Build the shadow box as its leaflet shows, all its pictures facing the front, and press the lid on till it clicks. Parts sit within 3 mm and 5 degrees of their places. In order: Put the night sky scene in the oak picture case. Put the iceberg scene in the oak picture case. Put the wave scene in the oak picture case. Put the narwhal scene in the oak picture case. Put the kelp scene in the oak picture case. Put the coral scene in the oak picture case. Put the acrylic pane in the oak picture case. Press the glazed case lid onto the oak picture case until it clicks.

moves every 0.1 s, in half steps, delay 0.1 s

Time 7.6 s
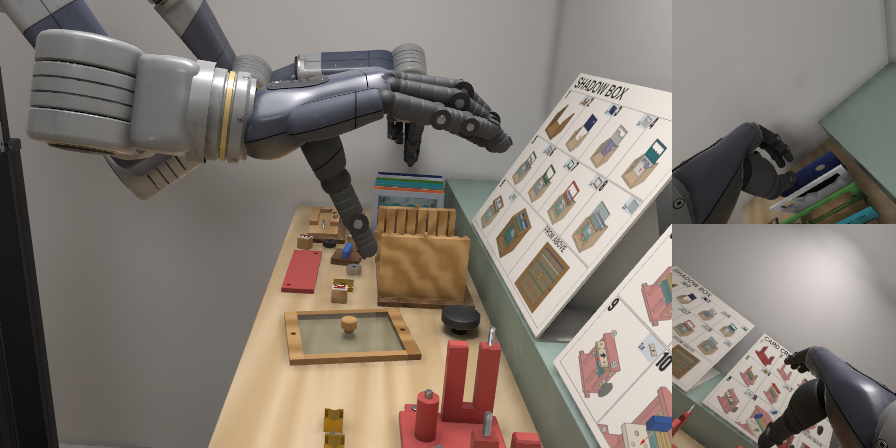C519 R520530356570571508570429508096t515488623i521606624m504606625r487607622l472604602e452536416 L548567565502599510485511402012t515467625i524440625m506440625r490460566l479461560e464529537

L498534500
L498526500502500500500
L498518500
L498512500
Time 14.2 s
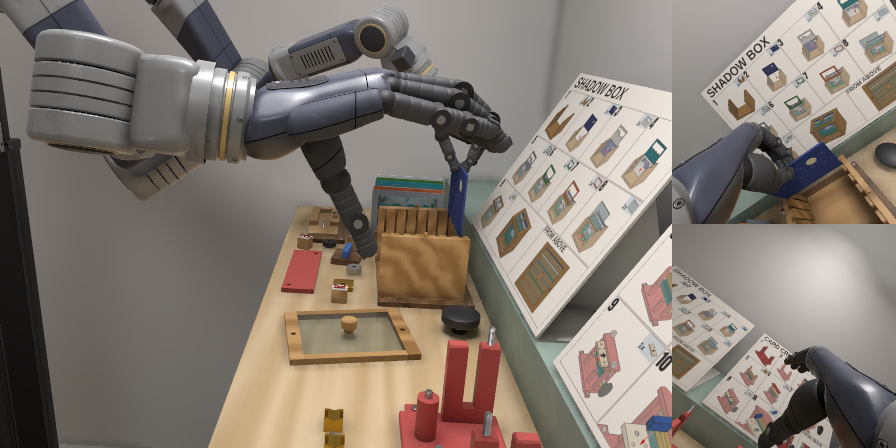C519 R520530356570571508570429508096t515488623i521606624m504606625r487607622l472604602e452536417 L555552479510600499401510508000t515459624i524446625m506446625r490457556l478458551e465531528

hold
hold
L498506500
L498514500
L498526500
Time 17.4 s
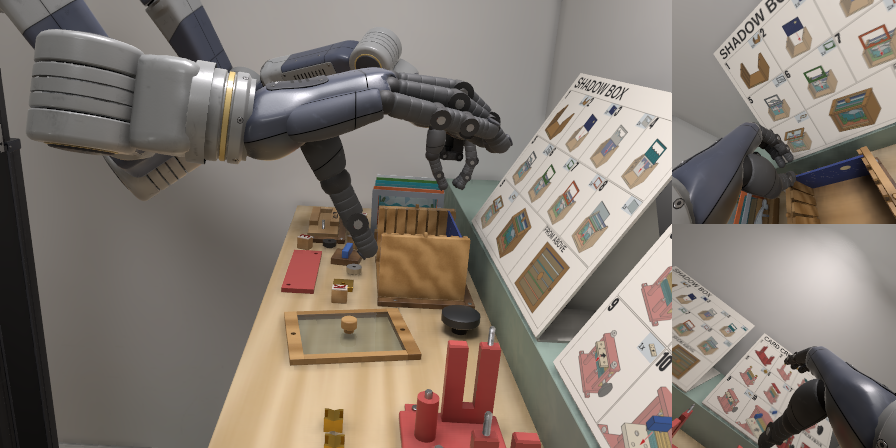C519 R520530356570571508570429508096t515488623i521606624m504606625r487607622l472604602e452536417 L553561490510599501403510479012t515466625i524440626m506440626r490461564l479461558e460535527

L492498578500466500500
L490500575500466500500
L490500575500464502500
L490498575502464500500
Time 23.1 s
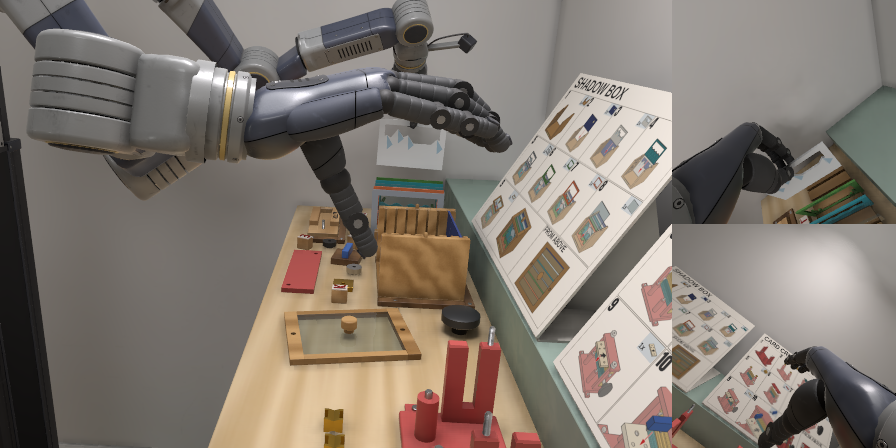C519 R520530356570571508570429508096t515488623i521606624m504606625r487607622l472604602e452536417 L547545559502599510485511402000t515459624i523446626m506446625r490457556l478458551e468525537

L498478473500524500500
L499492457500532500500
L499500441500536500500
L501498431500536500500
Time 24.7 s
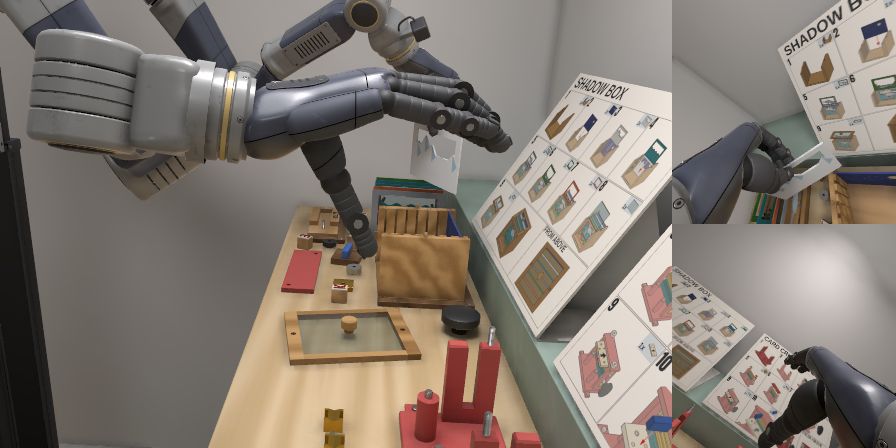C519 R520530356570571508570429508096t515488623i521606624m504606625r487607622l472604602e452536417 L549541502510599504408511461000t515459624i523446626m506446625r490457556l478458551e463532529

L501504427500534500500
L501512429500534500500
L501524441498536500500
L499532453498534500500
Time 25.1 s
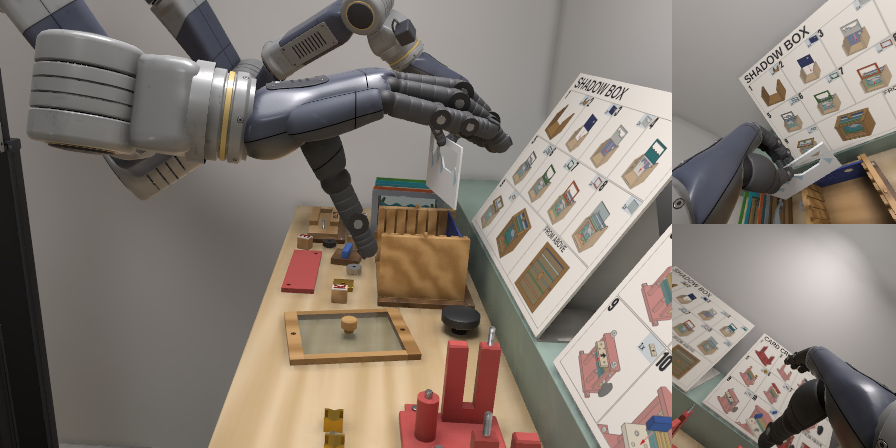C519 R520530356570571508570429508096t515488623i521606624m504606625r487607622l472604602e452536417 L550543485510599501401511487000t515459624i523446626m506446625r490457556l478458551e465531527

L499528469498528498500
L499516484498520498500
L499506496
L498502500500502500500
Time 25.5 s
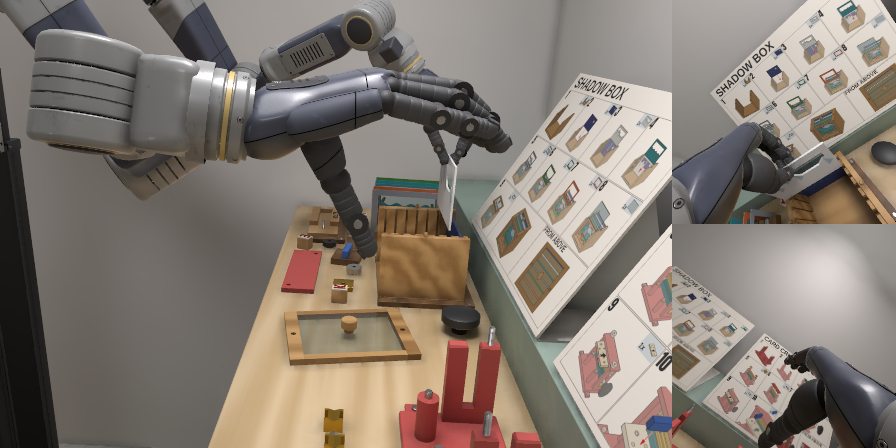C519 R520530356570571508570429508096t515488623i521606624m504606625r487607622l472604602e452536417 L550548479511599499401511506000t515459624i523446626m506446625r490457556l478458551e463533527

hold
hold
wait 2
L497498504
hold
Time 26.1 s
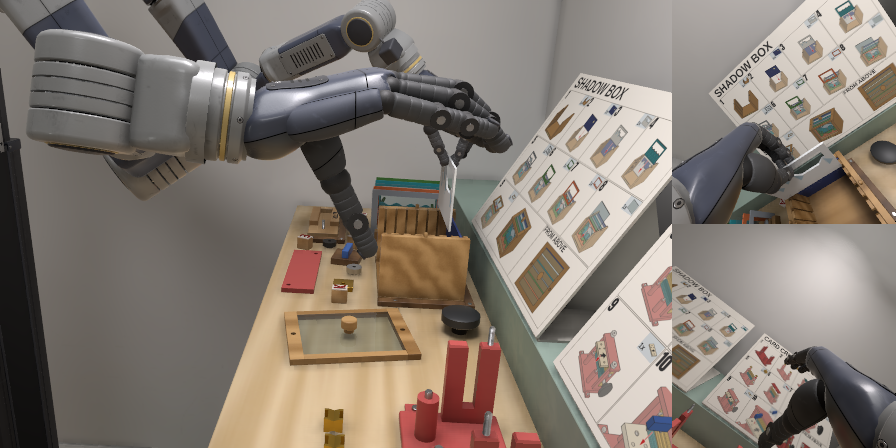C519 R520530356570571508570429508096t515488623i521606624m504606625r487607622l472604602e452536417 L550549479511599499401511506000t515459624i523446626m506446625r490457556l478458551e463533527

hold
L496498501
hold
L498498502
L498502502498500500500
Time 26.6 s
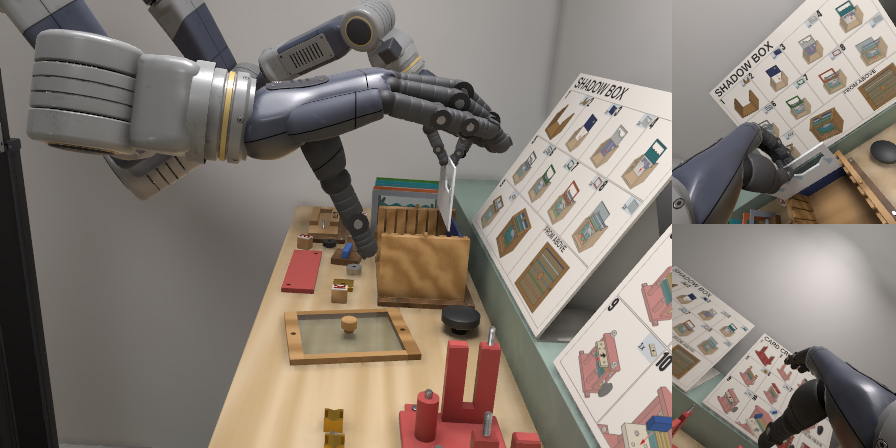C519 R520530356570571508570429508096t515488623i521606624m504606625r487607622l472604602e452536417 L550549479511599499401511506000t515459624i523446626m506446625r490457556l478458551e462533527

L500506502496500499500
L500508502496500499500
L498506502
L498506502
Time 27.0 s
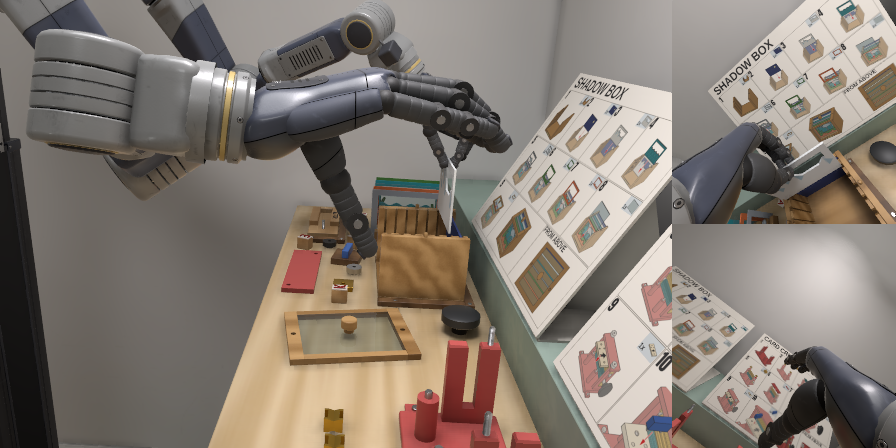C519 R520530356570571508570429508096t515488623i521606624m504606625r487607622l472604602e452536417 L550550479511599497401511506000t515459624i523446626m506446625r490457556l478458551e461533528

L498508500
L498508500
hold
Lt500488496
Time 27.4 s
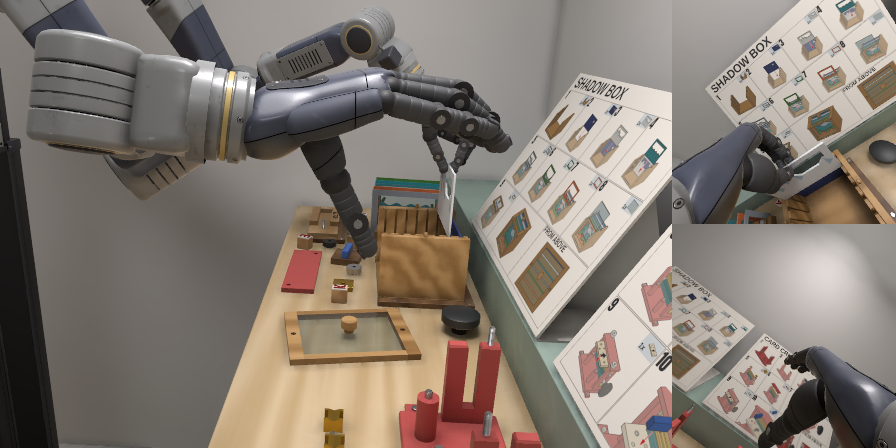C519 R520530356570571508570429508096t515488623i521606624m504606625r487607622l472604602e452536417 L550552479511599497401511506000t515459624i523446626m506446625r490457556l478458551e461534528

hold
hold
L496506501
L496514499
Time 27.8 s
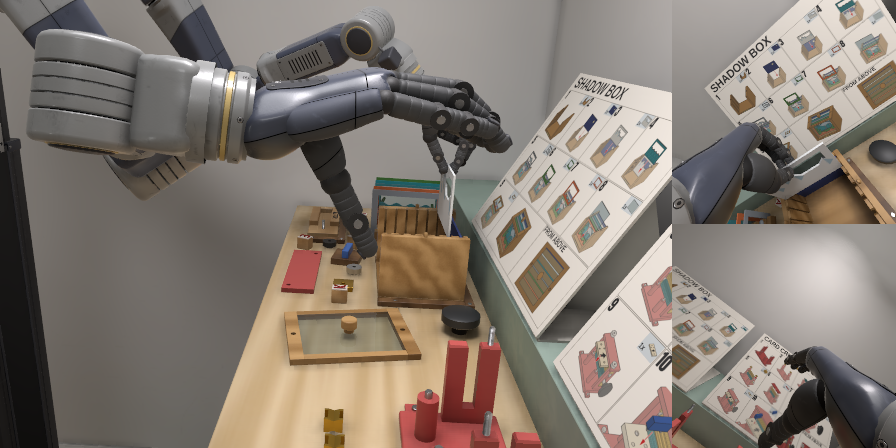C519 R520530356570571508570429508096t515488623i521606624m504606625r487607622l472604602e452536417 L550552479511599497401511506000t514460624i523446626m506446625r490457556l478458551e461534528

L498526500499500496500
L498536502500500490500
L495548503498500486500e461522506
L494556501499500480500
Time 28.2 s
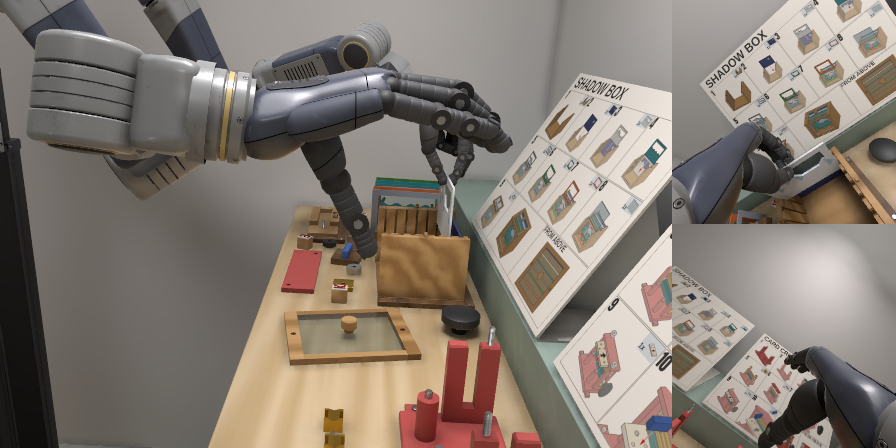C519 R520530356570571508570429508096t515488623i521606624m504606625r487607622l472604602e452536417 L550558479514599496401515506000t514460624i523446626m506446625r490457556l478458551e457537527

L494558501500500476500
L494556501497500477500
L494544501499500484500
L496532499500500490500
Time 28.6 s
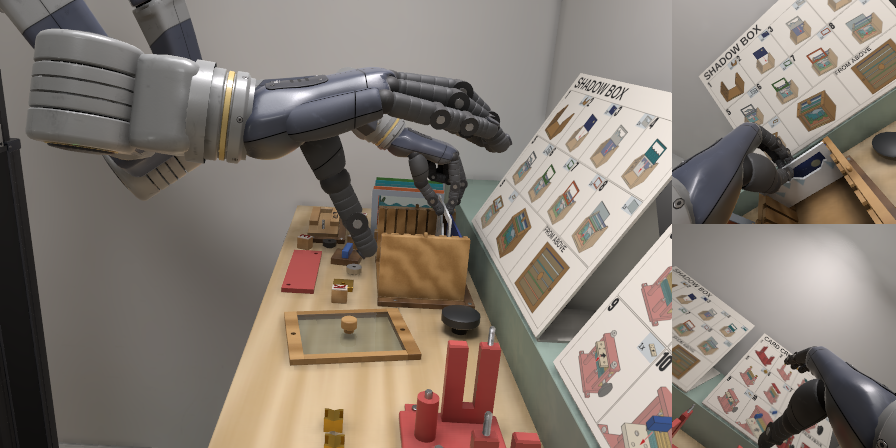C519 R520530356570571508570429508096t515488623i521606624m504606625r487607622l472604602e452536417 L550570479530595495405530506000t514460624i523446626m506446625r490457556l478458551e445542527

L498520502
L498510502
L498504502
hold
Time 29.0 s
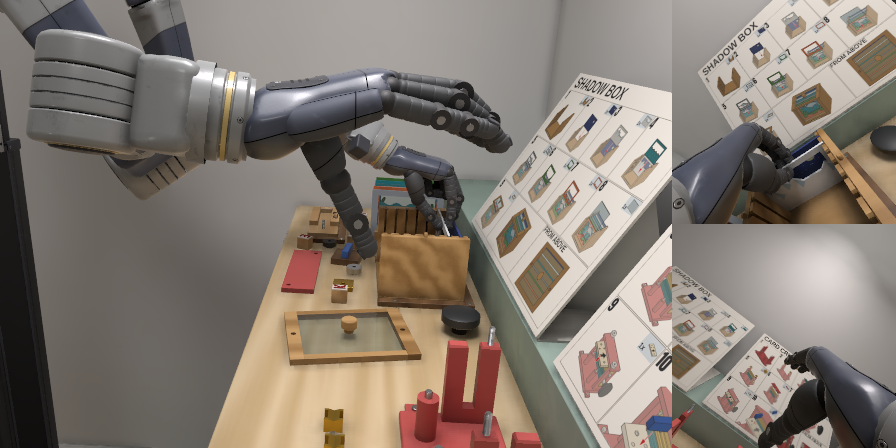C519 R520530356570571508570429508096t515488623i521606624m504606625r487607622l472604602e452536417 L550575479534594495406534506000t514460624i523446626m506446625r490457556l478458551e441544526

hold
L498500502499500494500t501494498i500503499m500503499
L496500501500500488500t500501500i500501500m500501500
Lt500501500i500499500m500498500
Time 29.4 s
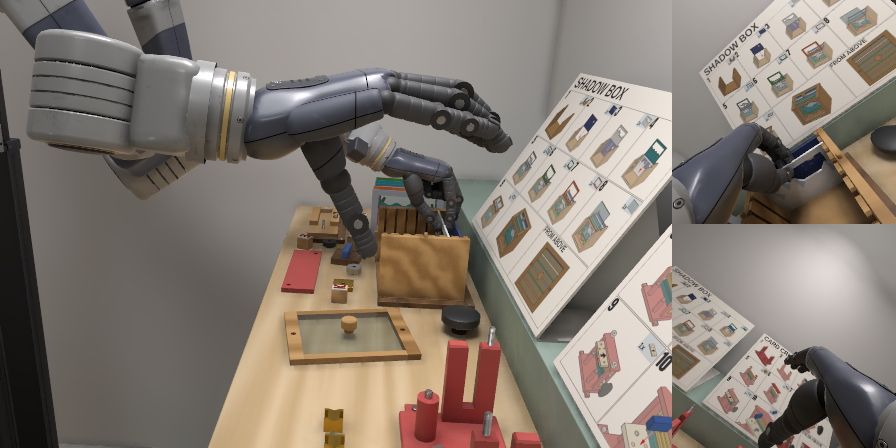C519 R520530356570571508570429508096t515488623i521606624m504606625r487607622l472604602e452536417 L550576479537593495407537506000t515460624i524445626m506446626r490457556l478458551e440544526

Lt500503500i499497500m500497500
L498494502t500504500i500496500m500496500
L498486502i500497500m500496500
L498472502
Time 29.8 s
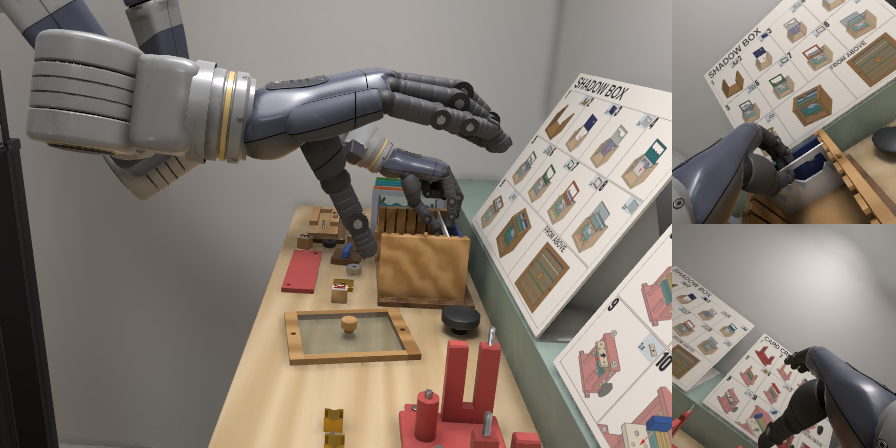C519 R520530356570571508570429508096t515488623i521606624m504606625r487607622l472604602e452536417 L549575479539592495408539506007t515464624i523442626m506442626r490457556l478458551e439545525

L498458502r500501502l500500502
L497452508498492500500r500502506l501502505
L498450514498484502500m500501500r500501504l501503504
L497458522497476504500r501503504l501502504
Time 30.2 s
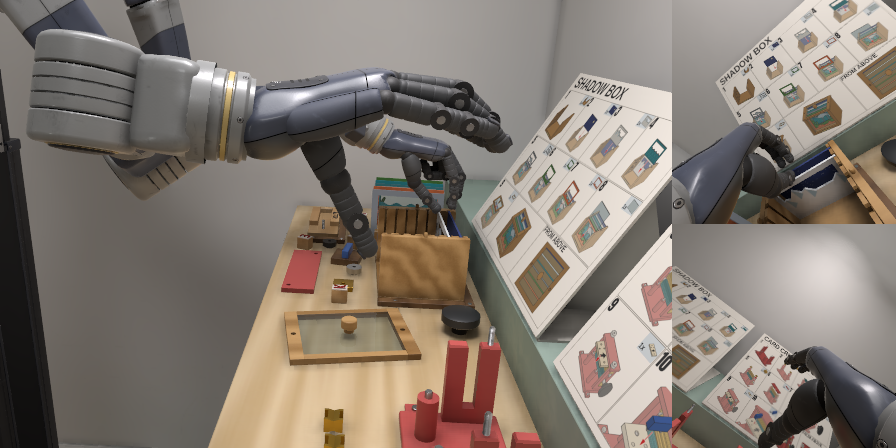C519 R520530356570571508570429508096t515488623i521606624m504606625r487607622l472604602e452536417 L549566480539592496408539501009t515465624i524441626m506440626r490459560l478459555e440544525

L497468532497468504500r500502504l500500503
L496482548497464506500
L495494558497466506500r500500502l500500502
L494500564497466506500r500500502e510496504
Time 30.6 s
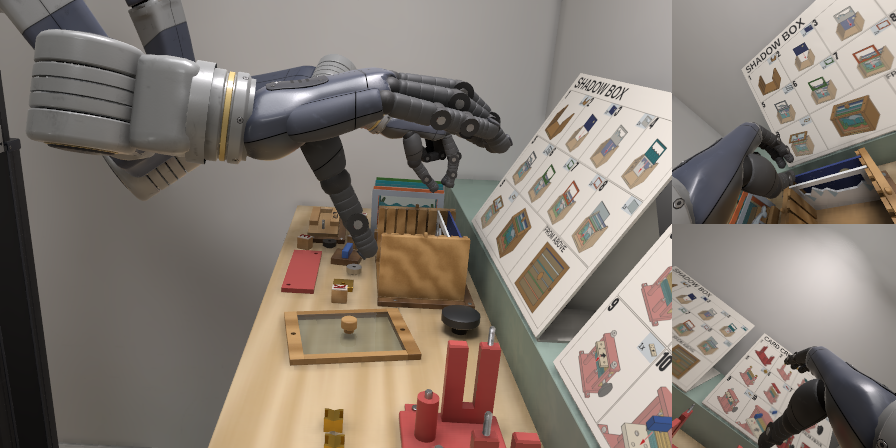C519 R520530356570571508570429508096t515488623i521606624m504606625r487607622l472604602e452536417 L549560489535593503409535479009t515465625i524441626m506441626r490461564l478460558e442544524

L494500564497464506500r500499502
L496498564497464506500
L496498562497466506500
L494500562497466506500
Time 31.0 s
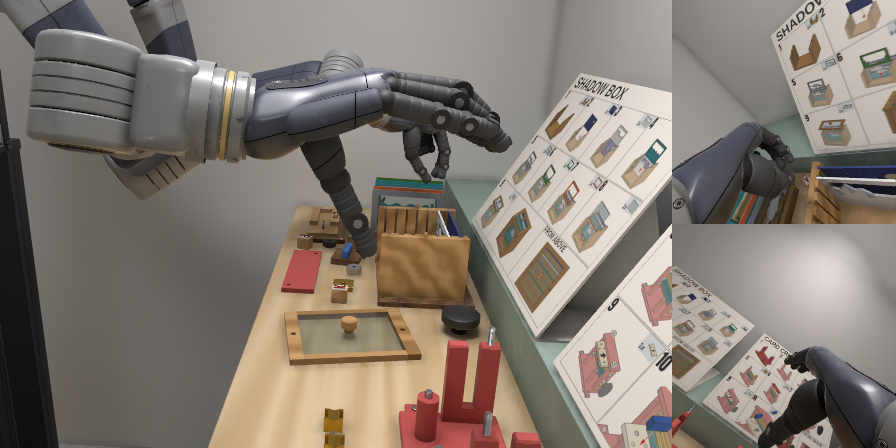C519 R520530356570571508570429508096t515488623i521606624m504606625r487607622l472604602e452536417 L548561503530595509417531454009t515465625i524441626m506441626r490460566l478461559e444543525

L494498564499464504500
L496498562499464504500
L496498562497466506500
L494498564497466506500
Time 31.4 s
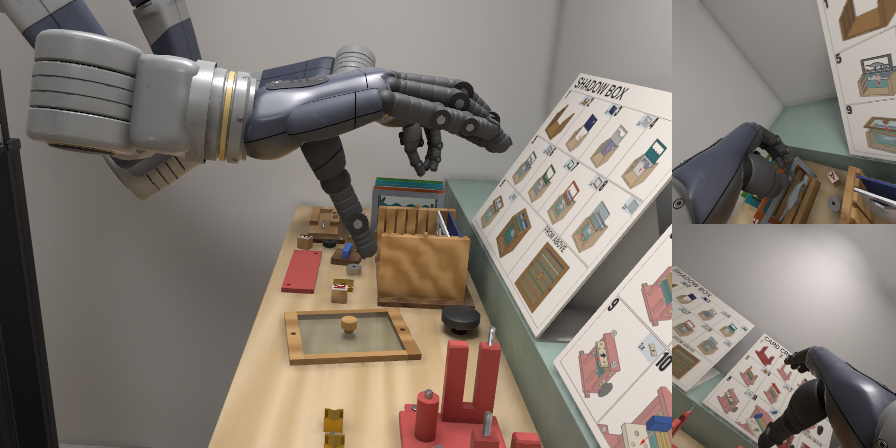C519 R520530356570571508570429508096t515488623i521606624m504606625r487607622l472604602e452536417 L547561517523596514431527433009t515465625i524441626m506441626r490460566l478461559e447542524

L494500564497464506500
L496500564497464506500
L496500564497466506500
L496506564497466504500
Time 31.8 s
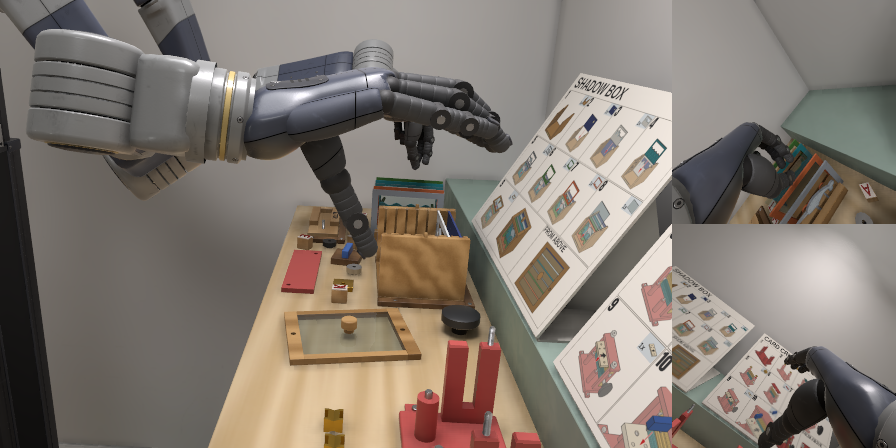C519 R520530356570571508570429508096t515488623i521606624m504606625r487607622l472604602e452536417 L546561531515597517451522416009t515465625i524441626m506441626r490460566l478461559e452539525

L494514562497464504500e529482511
L496532552497464506500
L498544540497466506500
L498536526497474504500
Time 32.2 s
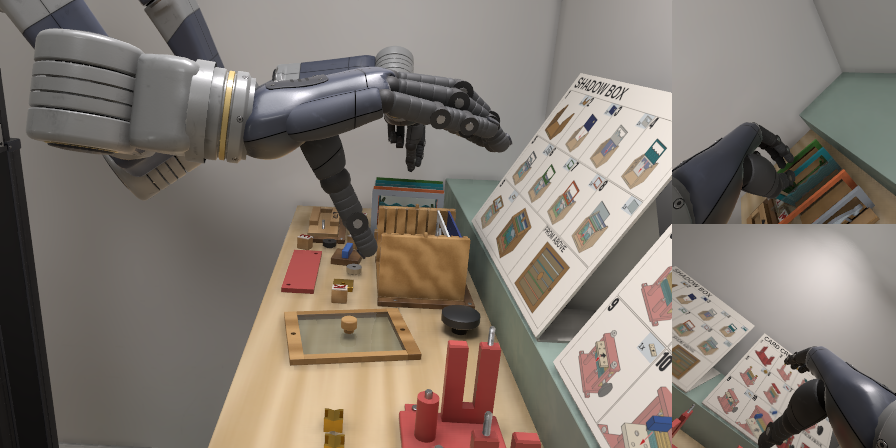C519 R520530356570571508570429508096t515488623i521606624m504606625r487607622l472604602e452536417 L545566544506598517474518405009t515465625i524441626m506441626r490460566l478461559e458536526

L498520516498482502500
L497510508500490502500
hold
hold
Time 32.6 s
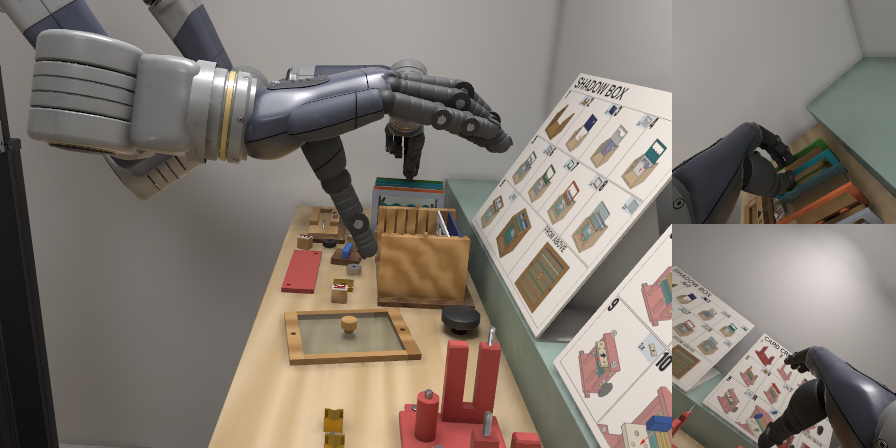C519 R520530356570571508570429508096t515488623i521606624m504606625r487607622l472604602e452536417 L545571547502599517486517403009t515465625i524441626m506441626r490460566l478461559e462533526

hold
L496502499
L496508499
L498518500500500498500
L498522500
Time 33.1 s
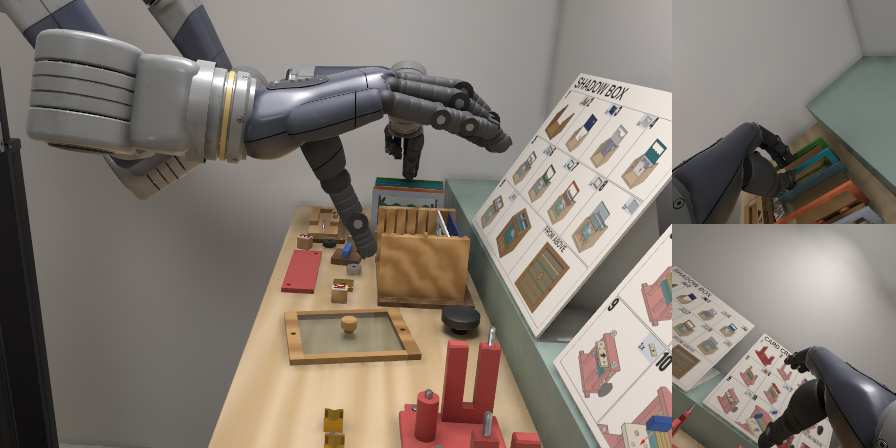C519 R520530356570571508570429508096t515488623i521606624m504606625r487607622l472604602e452536417 L545572547502599517485517403009t515465625i524441626m506441626r490460566l478461559e462533526

L498518500
L498510500
hold
hold
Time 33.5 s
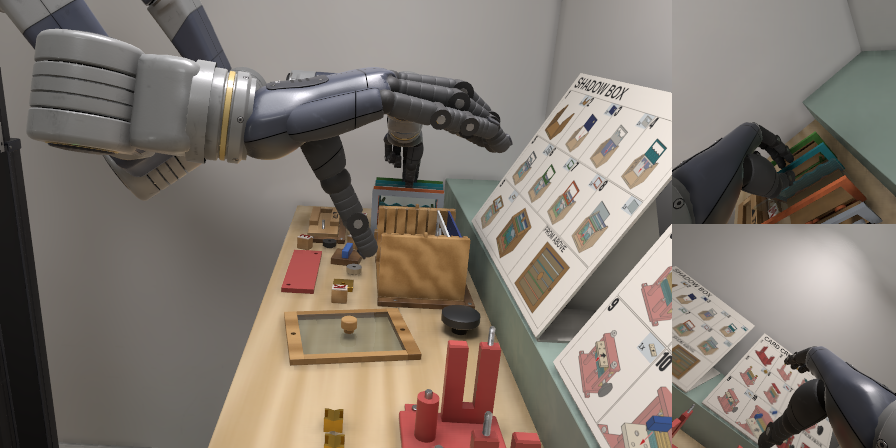C519 R520530356570571508570429508096t515488623i521606624m504606625r487607622l472604602e452536417 L545576547503598517486517403009t515465625i524441626m506441626r490460566l478461559e461534525

L498498502t500495500i500506500m500505500
Li500507500
Lt500494500i500508499m500506500
Lt500498499i500503499m500501499
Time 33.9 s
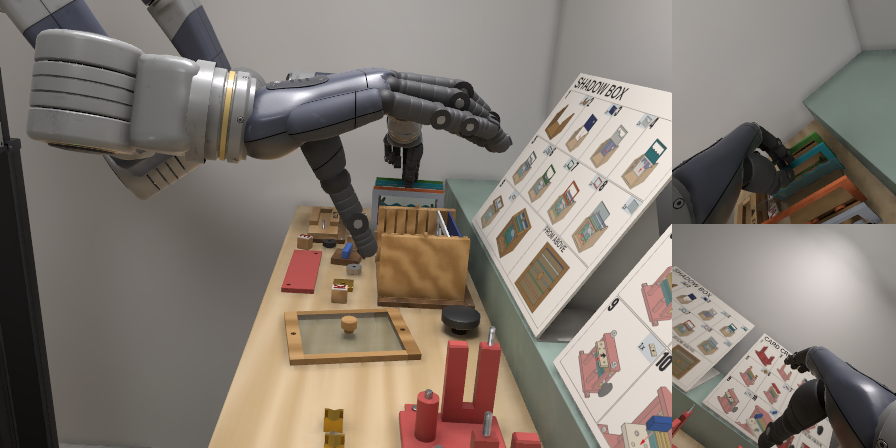C519 R520530356570571508570429508096t515488623i521606624m504606625r487607622l472604602e452536417 L545576547503598517486517403001t515462625i524446626m506445626r490460566l478461559e461534525

Lt501493497i499504498m500503498r500500499
Lt502488495i498506497m499504497r500500497l501500497
Lt502486495i498507497m499506497
Lr500500497
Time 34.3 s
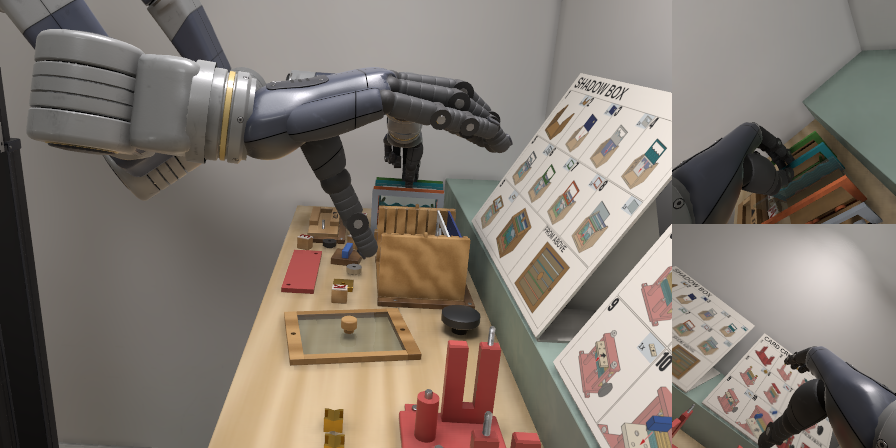C519 R520530356570571508570429508096t515488623i521606624m504606625r487607622l472604602e452536417 L545576547503598517486517403000t515460624i524447626m506446625r490460564l479461557e461534525

Lt502488496r500500497l501500498
Lr500500497l501499498
Lr500500497l500500498
Lr500500497l500500498
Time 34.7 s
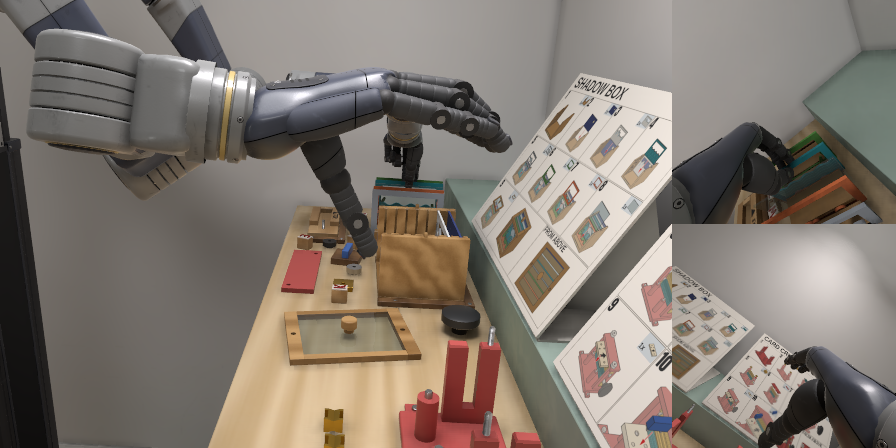C519 R520530356570571508570429508096t515488623i521606624m504606625r487607622l472604602e452536417 L545576547503598517486517403000t515460624i524447626m506446625r490460561l479460555e461534525

L498488500
L498474500r500499498l500499498
L498450502
L498428502
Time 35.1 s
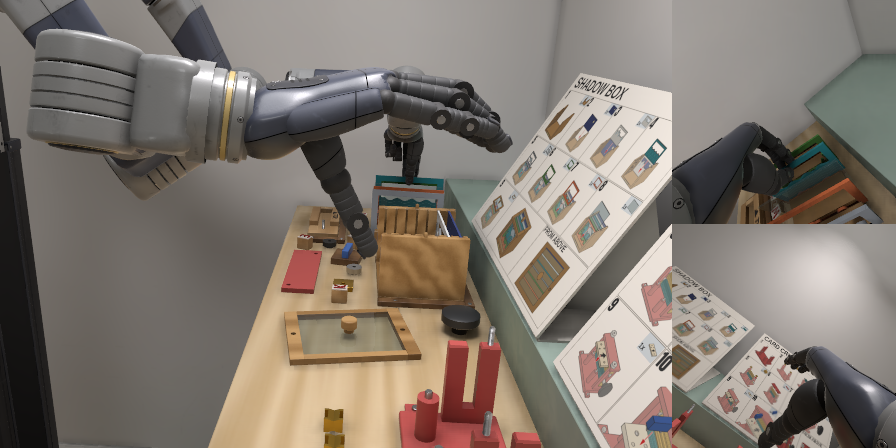C519 R520530356570571508570429508096t515488623i521606624m504606625r487607622l472604602e452536417 L545572547503598517486517403000t515460624i524447626m506447625r490460558l479460552e461534525

L498412500t501488496r500499499l500499499
L498406500
L498410502
L496422499r499499499
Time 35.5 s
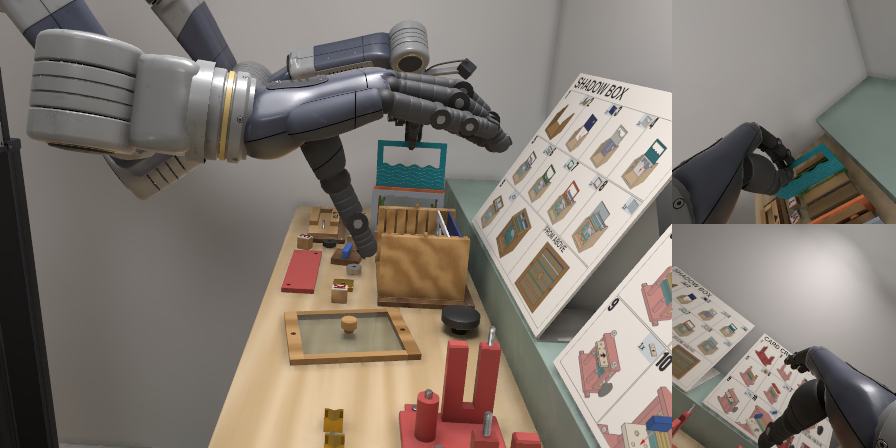C519 R520530356570571508570429508096t515488623i521606624m504606625r487607622l472604602e452536417 L545553547504598517486517403000t514460624i524447625m506446625r490459557l478458551e465531526

L497440495500508502500
L498458489500516502500e506492511
L497478477500524500500
L497492465500532500500
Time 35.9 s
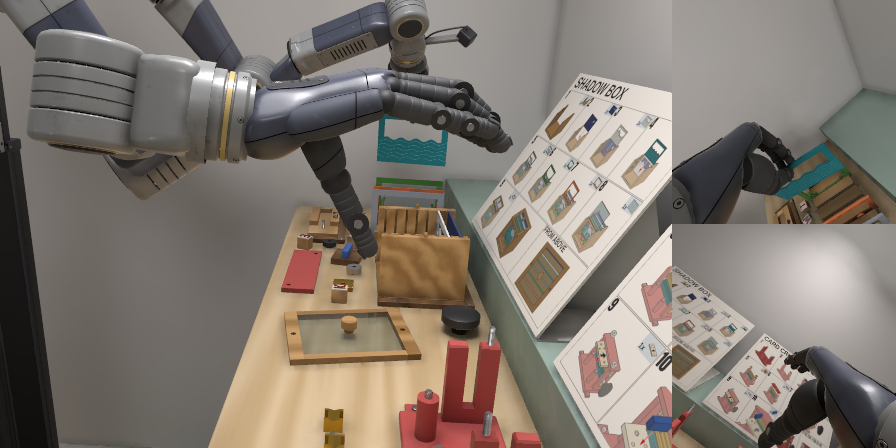C519 R520530356570571508570429508096t515488623i521606624m504606625r487607622l472604602e452536417 L545541545504599517478517404000t514460624i524447625m506446625r490458556l478458551e468529528

L498500451498534502500
L499498443498534502500
L498498437498536502500
L498500437498536500500
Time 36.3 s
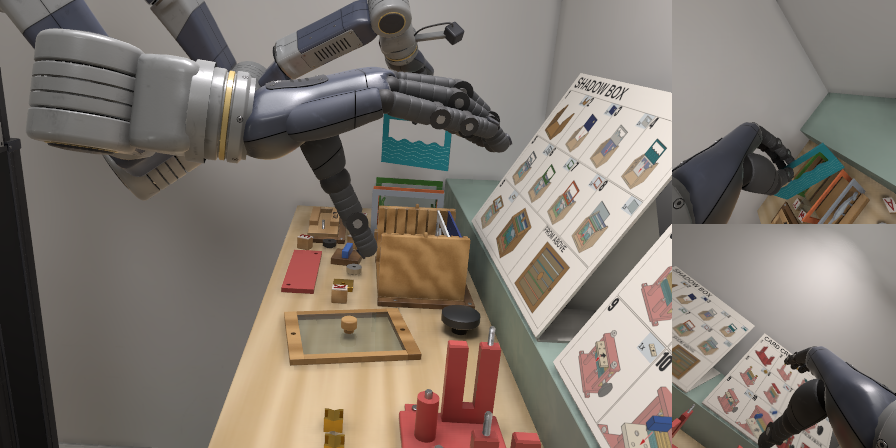C519 R520530356570571508570429508096t515488623i521606624m504606625r487607622l472604602e452536417 L545541534507599514453516413000t514460624i524447625m506446625r490458556l478458551e464532527

L497500439498536500500
L497498439500534502500
L497498439500534502500
L499498439498536502500
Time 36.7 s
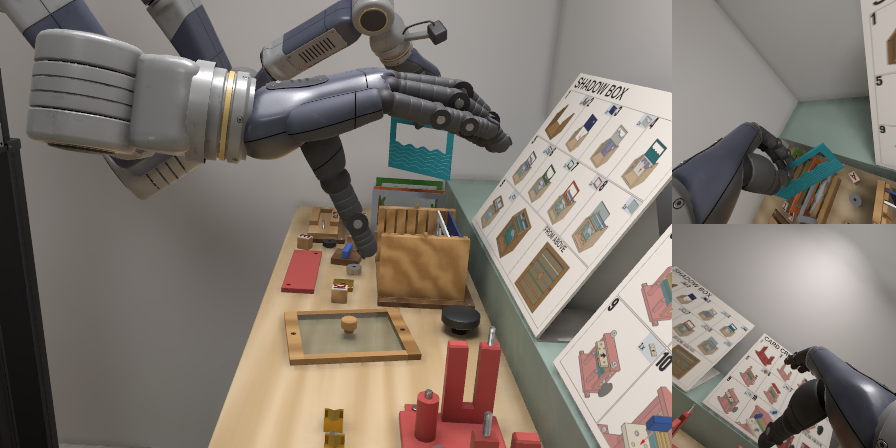C519 R520530356570571508570429508096t515488623i521606624m504606625r487607622l472604602e452536417 L545541519509599512431515429000t514460624i524447625m506446625r490458556l478458551e461534525

L499500439498536502500
L497500439498534500500e498502500
L497500439498534500500e500500502
L499498439498536502500
